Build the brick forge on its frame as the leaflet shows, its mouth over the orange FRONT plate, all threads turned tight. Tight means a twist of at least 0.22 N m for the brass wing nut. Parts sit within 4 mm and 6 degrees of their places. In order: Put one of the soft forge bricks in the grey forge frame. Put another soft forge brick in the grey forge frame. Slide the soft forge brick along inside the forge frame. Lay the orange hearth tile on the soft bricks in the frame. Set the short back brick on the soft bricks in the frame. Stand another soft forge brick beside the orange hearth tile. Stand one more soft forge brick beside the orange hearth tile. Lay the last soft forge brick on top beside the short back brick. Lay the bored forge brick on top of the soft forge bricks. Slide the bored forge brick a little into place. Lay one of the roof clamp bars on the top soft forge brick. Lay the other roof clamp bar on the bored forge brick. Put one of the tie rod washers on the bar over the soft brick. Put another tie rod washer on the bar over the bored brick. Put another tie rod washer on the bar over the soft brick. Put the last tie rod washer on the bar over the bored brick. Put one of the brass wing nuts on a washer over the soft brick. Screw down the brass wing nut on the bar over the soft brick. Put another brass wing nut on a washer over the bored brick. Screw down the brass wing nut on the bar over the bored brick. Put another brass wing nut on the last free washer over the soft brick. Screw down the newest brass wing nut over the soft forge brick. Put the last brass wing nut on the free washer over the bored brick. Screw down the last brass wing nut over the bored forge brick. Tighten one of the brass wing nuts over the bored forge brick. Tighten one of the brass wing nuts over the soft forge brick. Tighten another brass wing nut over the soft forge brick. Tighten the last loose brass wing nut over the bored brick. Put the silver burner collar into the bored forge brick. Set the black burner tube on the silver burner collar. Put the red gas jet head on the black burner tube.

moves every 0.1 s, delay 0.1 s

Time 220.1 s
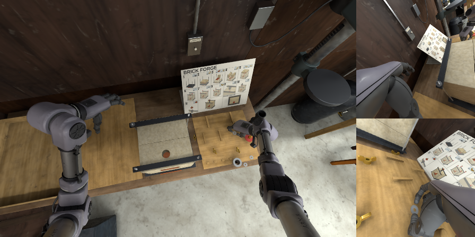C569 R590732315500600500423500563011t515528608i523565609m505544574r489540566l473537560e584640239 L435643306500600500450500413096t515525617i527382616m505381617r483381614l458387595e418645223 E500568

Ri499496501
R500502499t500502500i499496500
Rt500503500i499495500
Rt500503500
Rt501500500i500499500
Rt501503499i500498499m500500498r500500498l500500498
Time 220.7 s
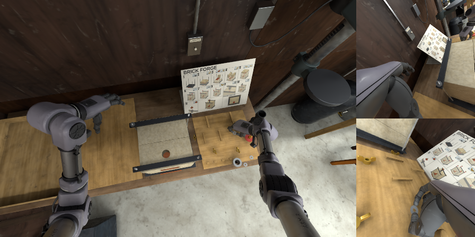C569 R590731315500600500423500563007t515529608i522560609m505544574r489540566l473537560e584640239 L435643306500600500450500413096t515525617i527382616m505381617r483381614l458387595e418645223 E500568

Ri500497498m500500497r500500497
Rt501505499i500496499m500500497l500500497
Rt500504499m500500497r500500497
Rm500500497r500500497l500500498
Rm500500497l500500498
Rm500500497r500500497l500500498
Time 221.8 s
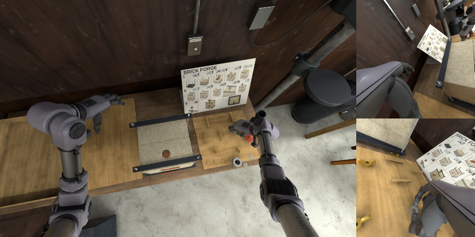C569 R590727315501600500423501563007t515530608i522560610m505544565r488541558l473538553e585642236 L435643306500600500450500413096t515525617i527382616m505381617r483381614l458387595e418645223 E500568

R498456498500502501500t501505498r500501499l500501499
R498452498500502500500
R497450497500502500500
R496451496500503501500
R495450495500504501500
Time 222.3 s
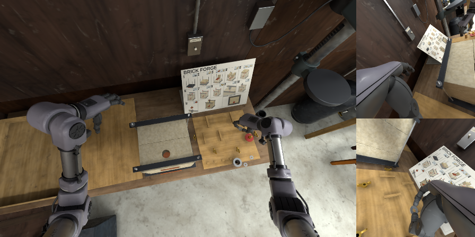C569 R589702313501600500425500566007t515530609i522560610m505545564r488542557l472539552e591644223 L435643306500600500450500413096t515525617i527382616m505381617r483381614l458387595e418645223 E500568

R494451495500505501500
R494451494499506501500
R493450493499507501500
R492453492500507501500
R491451491500507500500
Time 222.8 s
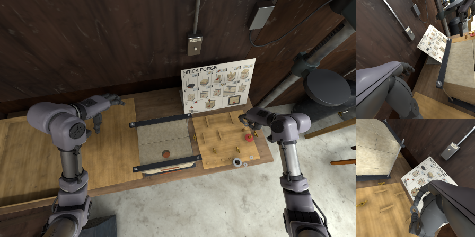C569 R585675310500600500433500574007t515530609i522560610m505545564r488542557l472539552e600641215 L435643306500600500450500413096t515525617i527382616m505381617r483381614l458387595e418645223 E500568

R491453491499507500500
R492459492500507501500
R494469494500505501500
R496481496499503501500
R498492499
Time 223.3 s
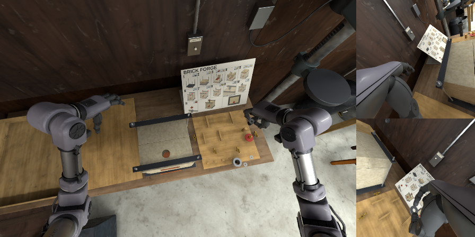C569 R581653306500600501442499581007t515530609i522560610m505545564r488542557l472539552e607637213 L435643306500600500450500413096t515525617i527382616m505381617r483381614l458387595e418645223 E500568

R500498500500500500500
R500500500
hold
B499503501
B495508505
B490516510
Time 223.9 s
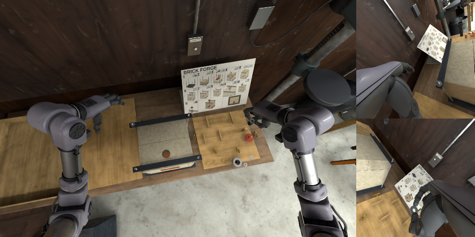C569 R581652306500600500442499582007t515530609i522560610m505545564r488542557l472539552e608636213 L435643306500600500450500413096t515525617i527382616m505381617r483381614l458387595e418645223 E500568

B485525515
B480534520
B476541525
B472546529
B469550531
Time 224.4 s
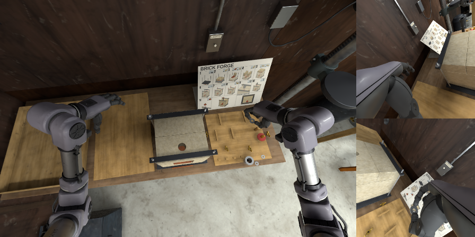C569 R577654311500600500441500581007t515530609i522560610m505545564r488542557l472539552e606638220 L431645308500600500452500412096t515525617i527382616m505381617r483381614l458387595e416647225 E500568

B467554533
B466556534
B464557535
B464557536
B466555534
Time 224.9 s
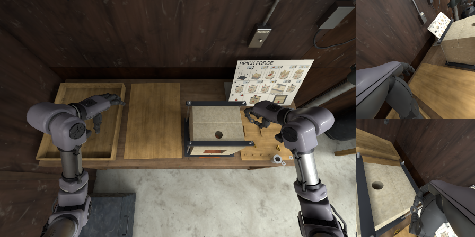C569 R574652310500600500441500581007t515530609i522560610m505545564r488542557l472539552e603636218 L429643307500600500452500412096t515525617i527382616m505381617r483381614l458387595e413645223 E500568

B468552532
B470549530
B474543527
B478536522
B482530518
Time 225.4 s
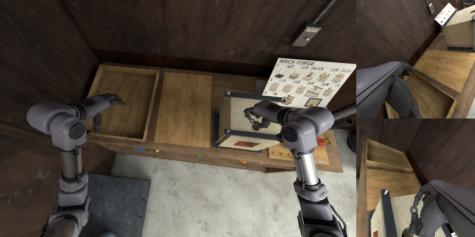C569 R572659304500600500442500581007t515530609i522560610m505545564r488542557l472539552e600643213 L426649303500600500451500413096t515525617i527382616m505381617r483381614l458387595e410651220 E500568

B488521513
B493512508
hold
hold
hold
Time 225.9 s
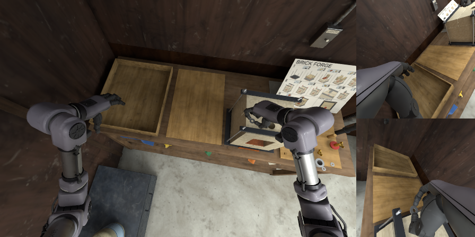C569 R575655308500600500442500581007t515530609i522560610m505545564r488542557l472539552e603639216 L430645307500600500451500413096t515525617i527382616m505381617r483381614l458387595e413647224 E500568

hold
R499502500
R497510498
R494517497
R494515497t502505499i499495497
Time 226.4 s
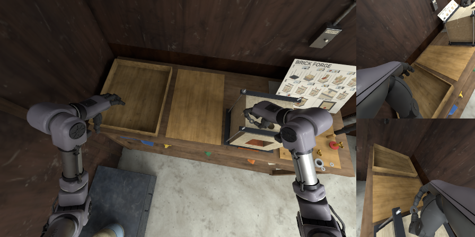C569 R580655309500600500442500582007t515530609i522560610m505545564r488542557l472539552e606638216 L434643309500600500450500413096t515525617i527382616m505381617r483381614l458387595e417645226 E500568

R496509499
hold
hold
hold
hold
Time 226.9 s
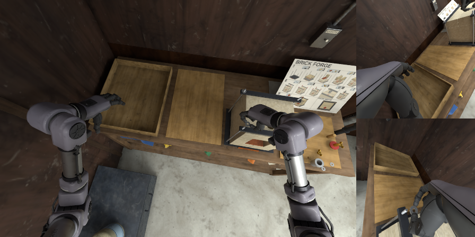C569 R573661307500600500442500581007t515529609i522559610m505545564r488542557l472539552e597643213 L430645307500600500451500413096t515525617i527382616m505381617r483381614l458387595e413647224 E500568

hold
R501500500
hold
R501500500
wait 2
R495502496
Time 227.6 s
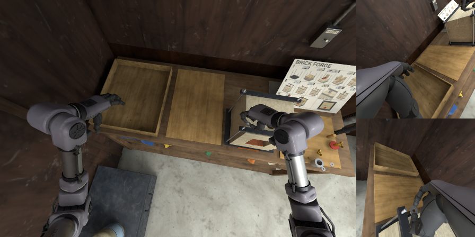C569 R574661307500600500442500581007t515529609i522559610m505545564r488542557l472539552e598643213 L430645307500600500451500413096t515525617i527382616m505381617r483381614l458387595e413647224 E500568

R492503492
R493505493
R497504498
R499502500
R500501500
